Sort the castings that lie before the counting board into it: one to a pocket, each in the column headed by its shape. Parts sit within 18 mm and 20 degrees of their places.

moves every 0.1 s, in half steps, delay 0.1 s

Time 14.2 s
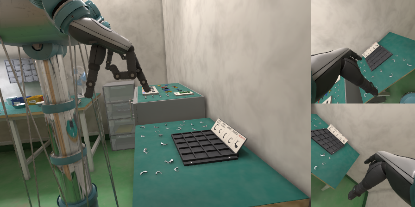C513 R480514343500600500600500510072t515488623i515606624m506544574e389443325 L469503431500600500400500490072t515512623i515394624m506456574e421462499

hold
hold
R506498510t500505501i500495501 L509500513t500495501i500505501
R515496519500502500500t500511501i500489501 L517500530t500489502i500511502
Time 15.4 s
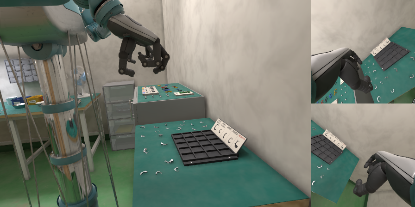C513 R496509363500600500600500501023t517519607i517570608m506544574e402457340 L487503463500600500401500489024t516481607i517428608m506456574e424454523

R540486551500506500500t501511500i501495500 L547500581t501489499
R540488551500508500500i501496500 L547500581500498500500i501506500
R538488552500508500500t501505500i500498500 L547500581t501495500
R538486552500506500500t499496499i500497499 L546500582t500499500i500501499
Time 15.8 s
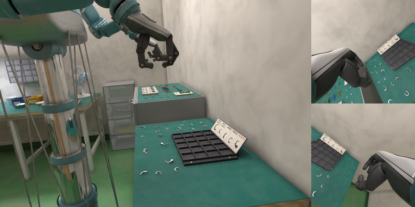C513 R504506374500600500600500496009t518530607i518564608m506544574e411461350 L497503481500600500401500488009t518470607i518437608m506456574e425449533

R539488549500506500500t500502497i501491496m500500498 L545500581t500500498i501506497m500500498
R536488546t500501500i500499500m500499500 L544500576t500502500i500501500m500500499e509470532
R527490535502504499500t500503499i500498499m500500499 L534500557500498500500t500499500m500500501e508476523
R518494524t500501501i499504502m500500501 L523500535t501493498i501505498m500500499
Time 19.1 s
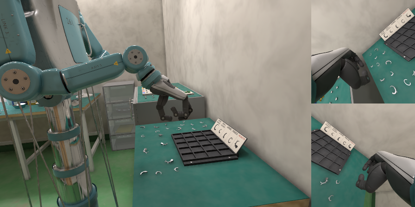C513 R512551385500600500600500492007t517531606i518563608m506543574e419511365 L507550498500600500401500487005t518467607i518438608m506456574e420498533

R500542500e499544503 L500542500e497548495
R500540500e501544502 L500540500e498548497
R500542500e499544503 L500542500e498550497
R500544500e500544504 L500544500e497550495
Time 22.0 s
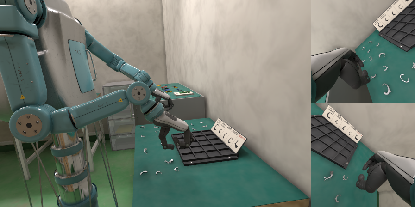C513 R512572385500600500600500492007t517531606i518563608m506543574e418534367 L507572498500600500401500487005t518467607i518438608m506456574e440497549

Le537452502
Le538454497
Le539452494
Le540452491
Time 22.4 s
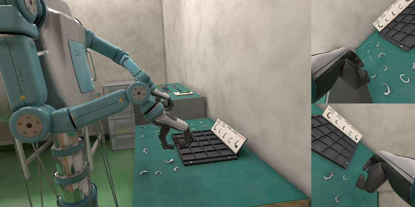C513 R512572385500600500600500492007t517531606i518563608m506543574e418534367 L507572498500600500401500487005t518467607i518438608m506456574e448487548

Le539452487
L498500501e537456483
Le523470488
hold
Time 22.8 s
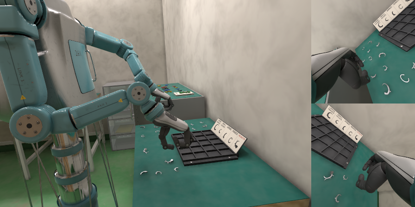C513 R512572385500600500600500492007t517531606i518563608m506543574e419534367 L507572498500600500401500487005t518467607i518438608m506456574e455478546

hold
hold
Re503500486
Re514492451
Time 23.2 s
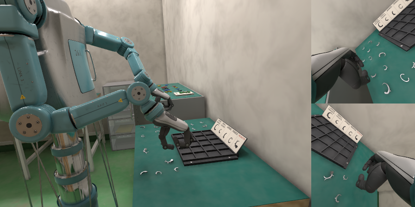C513 R512572385500600500600500492007t517531606i518563608m506543574e419534366 L507572498500600500401500487005t518467607i518438608m506456574e455478545

Re526484422
Re532476413
R500500500e537470417
Re542464421
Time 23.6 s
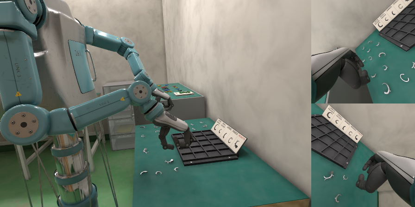C513 R512572385500600499600500492007t517531606i518563608m506543574e425530349 L507572498500600500401500487005t518467607i518438608m506456574e455478546

Re544458429
R500500500e547456436
Re547452444
Re550452451
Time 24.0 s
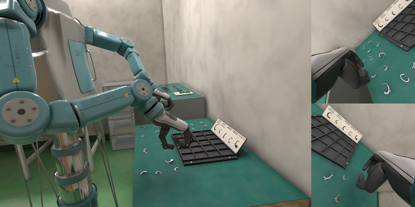C513 R512572385500600499600500492007t517531606i518563608m506543574e435520336 L507572498500600500401500487005t518467607i518438608m506456574e455478546

Re549450459
Re548450464
Re546450472
Re545452478
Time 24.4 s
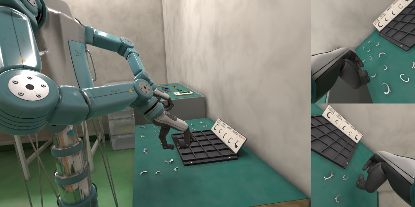C513 R512572385500600499600500492007t517531606i518563608m506543574e445510328 L507572498500600500401500487005t518467607i518438608m506456574e455478546

Re546452482
Re545452488
Re542452492
Re543454496
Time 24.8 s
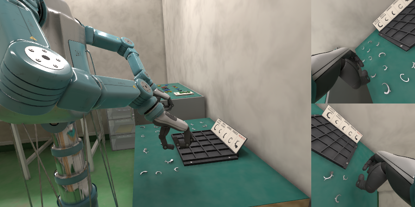C513 R512572385500600500600500492007t517531606i518563608m506543574e454500326 L507572498500600500401500487005t518467607i518438608m506456574e455478546

Re542454499
Re538456504
hold
hold
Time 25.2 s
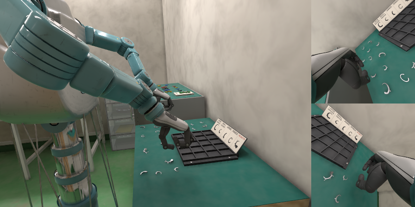C513 R512572385500600500600500492007t517531606i518563608m506543574e461492326 L507572498500600500401500487005t518467607i518438608m506456574e455478545

R498502501
hold
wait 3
R500498500e505498497 Le500502504
Re506502494 L500498500
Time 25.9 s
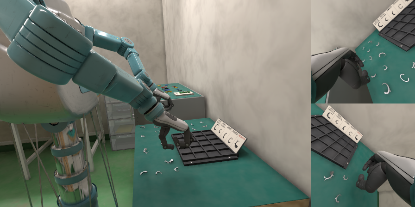C513 R512572385500600500600500492007t517531606i518563608m506543574e461492326 L507572498500600500401500487005t518467607i518438608m506456574e455478546

Re503508493 Le501506509
Re502512492 Le501508509
Re503514491 Le500510512
Re502516489 Le500512512
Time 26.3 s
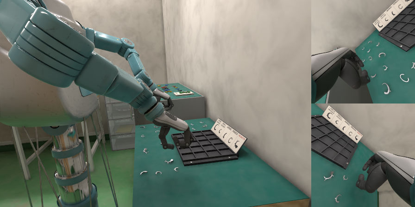C513 R512572385500600500600500492007t517531606i518563608m506543574e462495324 L507572498500600500401500487005t518467607i518438608m506456574e455480548

Re502520489 Le500514514
R500498500e504522488 Le500516514
Re506524487 Le500518514
Re506524487 Le500518514
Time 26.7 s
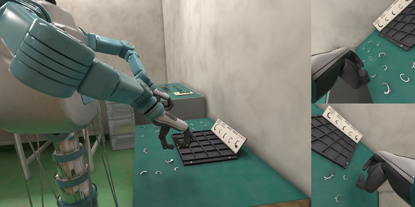C513 R512572385500600500600500492007t517531606i518563608m506543574e463499322 L507572498500600500401500487005t518467607i518438608m506456574e455484550

Re505526490 Le498520516
Re505526490 L502498499e500520514
Re505526490 Le500520514
Re506526491 Le499520513
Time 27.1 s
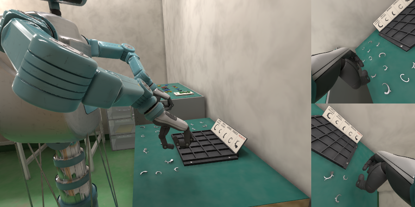C513 R512572385500600500600500492007t517531606i518563608m506543574e464505319 L507572498500600500401500487005t518467607i518438608m506456574e455488553

R500500500e506524491 Le499520513
Re507524493 Le499520513
Re509524492 L500500500e499522513
R500502500e509526492 Le499522513
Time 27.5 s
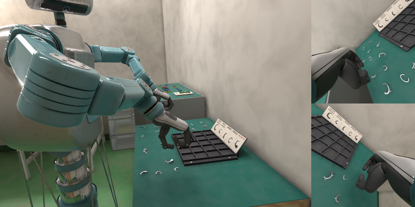C513 R512572385500600500600500492007t517531606i518563608m506543574e465510318 L507572498500600500401500487005t518467607i518438608m506456574e455492556

Re507526493 L500502500e499522510
Re507522496 Le501518509
Re507516496 Le500514507
R500502500 L500502500
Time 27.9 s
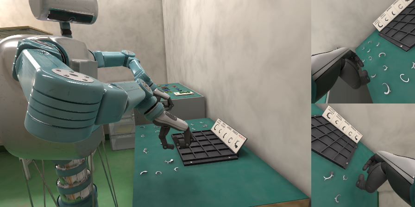C513 R512572385500600500600500492007t517531606i518563608m506543574e467514316 L507572498500600500401500487005t518467607i518438608m506456574e455497558

Re503508498 Le499506503
hold
hold
hold
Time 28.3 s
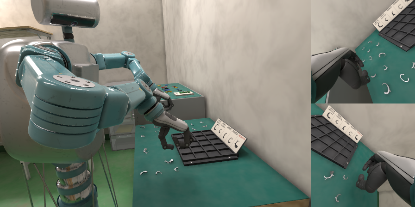C513 R512572385500600500600500492007t517531606i518563608m506543574e467515316 L507572498500600500401500487005t518467607i518438608m506456574e455497558

hold
hold
hold
L517508508500504500500t500502499i500498500
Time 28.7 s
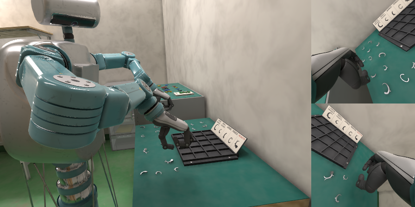C513 R512572385500600500600500492007t517531606i518563608m506543574e467515316 L507572498500600500401500487005t518467607i518438608m506456574e455497558

L537516517500510500500
L563528528500518500500t500502500
L583538537500526500500
L593542540500530500500e519502488
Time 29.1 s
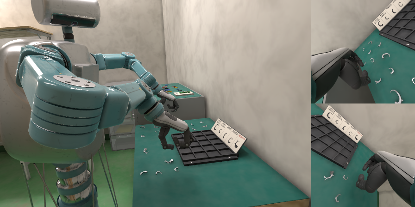C513 R512572385500600500600500492007t517531606i518563608m506543574e467515316 L519578504499600500400499500008t518469606i518436608m506456574e456499558

L590538540499528498500e528498480
L572528530499522498500
L546518520499514498500
L521510510
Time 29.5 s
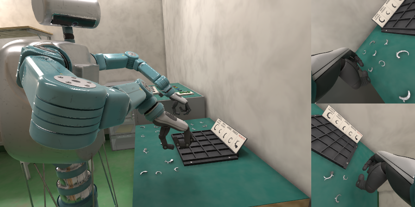C513 R512572385500600500600500492007t517531606i518563608m506543574e467515316 L534584510500600500401500516008t518469606i518436608m506456574e461498554

hold
hold
hold
L499516491
L497534485500498500500
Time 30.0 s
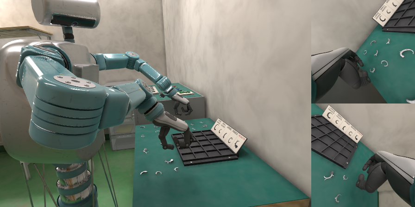C513 R512572385500600500600500492007t517531606i518563608m506543574e467515316 L535584511500600500401500516008t518470606i518436608m506456574e462499553

L499544487
L498544494
L499534498
L500522500
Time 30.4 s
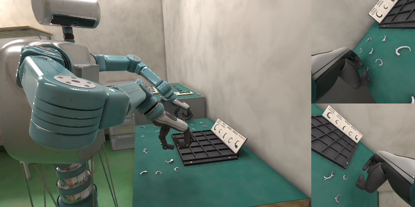C513 R512572385500600500600500492007t517531606i518563608m506543574e467516316 L534593508500600500401500515008t518470606i518436608m506456574e463506551

L500510500
Li499500501
hold
hold
hold
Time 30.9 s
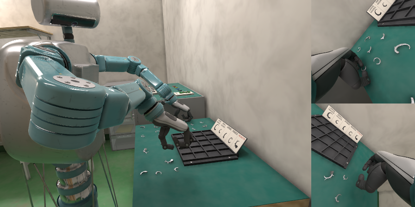C513 R512572385500600500600500492007t517531606i518563608m506543574e467516316 L535594508501600499401501515008t517469606i518437607m506456574e463506551

R501504502 L498506501t500495500i500504501
R499512503 L498502501
R498520504500502500500 Li500504501
R496526505 Lt500498500i500505500
R495530508500504500500
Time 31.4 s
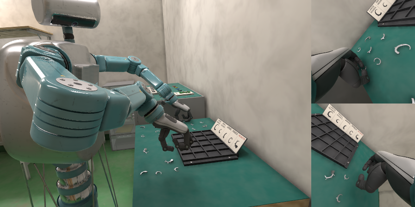C513 R512575385500600500600500491007t517531606i518563608m506543574e468518317 L535594508500600499401501515002t517465606i518440608m506457574e463506551

R495530508 Lt500499500i500505500
R494530506500504500500 Lt500498500i500505500
R496528505
R496520505 Lt500497500i500504500
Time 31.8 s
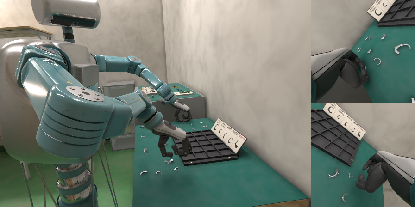C513 R510582387500600500599500489007t517531606i518563608m506543574e469521319 L535594508500600499401500515000t517463606i519446608m506457574e463506551

R499512503 Lt500497500i500503500
Lt500499500
R500504500 Lt500499499i500501499m500500499
Lm500500497
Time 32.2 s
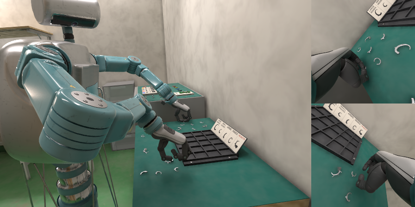C513 R510584387500600500599500488007t517531606i518563608m506543574e469522320 L535594508500600499401501515000t517462607i519447608m506457574e463506551

Lt501498499i501503499
L497498499m500500497
L498490501m500500497
L500476504
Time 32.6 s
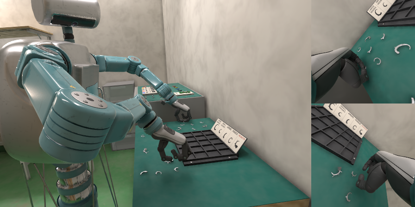C513 R510584387500600500599500488007t517531606i518563608m506543574e469522320 L534594508500600499401500515000t518462606i520448608m506456571e463505551

L501464509
L500464512
L502470511
L502482506
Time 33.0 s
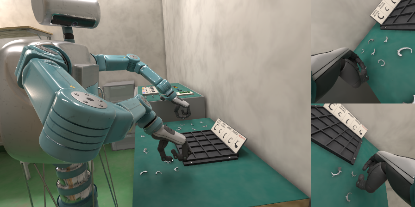C513 R510584387500600500599500488007t517531606i518563608m506543574e469522319 L535587510500600500401500515000t518462607i520448608m506456569e461501553

R500500500
hold
hold
R500508504500502500500 L507498481502502499500
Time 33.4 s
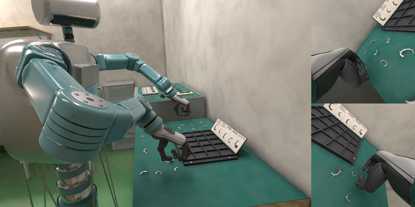C513 R510584387500600500599500488007t517531606i518563608m506543574e469522319 L535585511500600500401500515000t518462607i520448608m506456569e461500554

R501516509500504500500 L512496459502506499500
R500524512 L520496435500514500500
R501528509500504500500 L526496419500518500500e547494451
R500526507 L529494408500522500500e550492444
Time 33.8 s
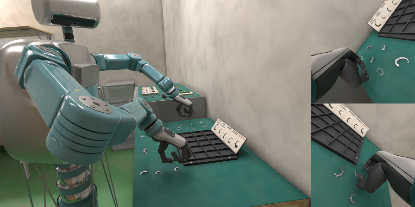C513 R510588389500600500599500486007t517531606i518563608m506543574e470526322 L539585498500600500403500524000t518462607i520448608m506456569e468500547

R499524503 L529494408500522500500e548496441
R500520500 L527498409500522500500e544500439
R500516500 L527498409500522500500e542498432
R498514501 L527500409500522500500e541500426
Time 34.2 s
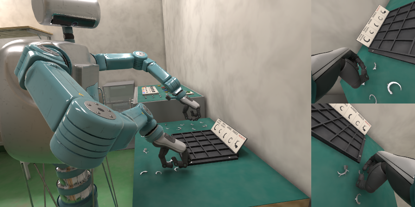C513 R510593389500600500599500485007t517531606i518563608m506543574e470528323 L545584479500600500408500539000t518462607i520448608m506456569e478500533

R501510502 L530500410499522498500e537504424
R501506502 L530502410499522498500
R500504500 L527504409500522500500
R499504498 L527510409500522500500
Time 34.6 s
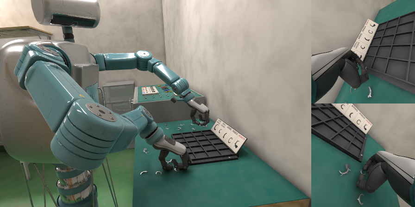C513 R510594390500600500599500485007t517531606i518563608m506543574e470528324 L551584460500600500416500553000t518462607i520448608m506456569e485502517

L527514416499522498500e511556431
L519518438499516498500
L513518461500510500500
L509510480
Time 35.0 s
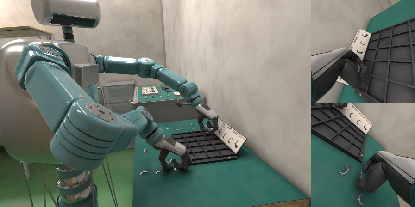C513 R510594390500600500599500485007t517531606i518563607m506543574e470528324 L555587446500600500422500563000t518462607i520448608m506456569e486512505

Ri500501501 L503504493
hold
hold
hold
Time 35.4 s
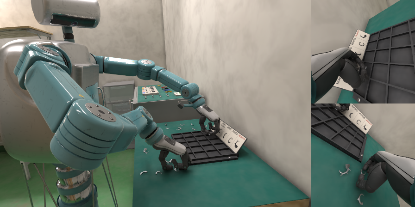C513 R510594390500600500599500485007t517531606i518563607m506543574e470528324 L555588445500600500423500564000t518462607i520448608m506456569e486512504

Rt500505500i500496501 L500508500t501499499i500501499
L500516500t499500500i500501500
Ri500495500 L500514500t500501500i500499500
Rt500502500i500495500 Lt500502500i500498500
Ri500495500 Lt500503500i500497500
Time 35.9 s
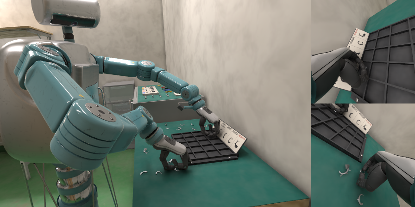C513 R511594390501600500599499485001t517535606i518559608m506543574e470528324 L556590445500600500423500564000t517463607i520447608m506456569e486514503

Rt500501500i500495500 L500496500t500507501i499491500m500500502
Rt500502500i500495500 L498482511t500505501m500500503
Rt500503500i500496500 L495470525t500502500m500500504
Rt500503500 L491466546i499498500
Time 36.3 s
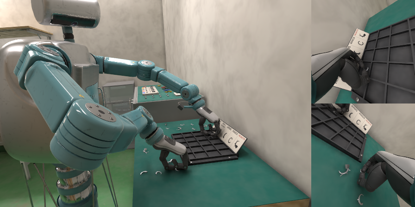C513 R511594390501600500599499485000t517537607i519554608m506543574e470528323 L555588447500600500423500564006t517468607i519439608m506457571e486511507

Rt500500499i500499499m500500499 L492468562i499500500m500500502
Ri500499499m500500497 L498478578e487480565
Rt501501499i501497499 L504490583e485492557
R498496501m500500497 L515500586e483506547
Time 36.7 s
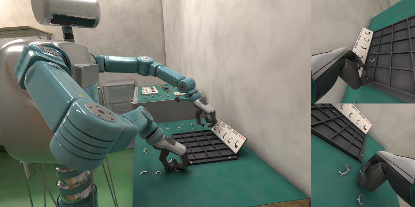C513 R511594390500600500599500485000t517538606i519553607m506543572e470528323 L554582460500600500423500563006t517468607i518438608m506457574e484507520

R497488499i500498500m500500497 L522504586
R500476496 L531506585
R501466490 L535506580
R500464488t500503499 L532506560
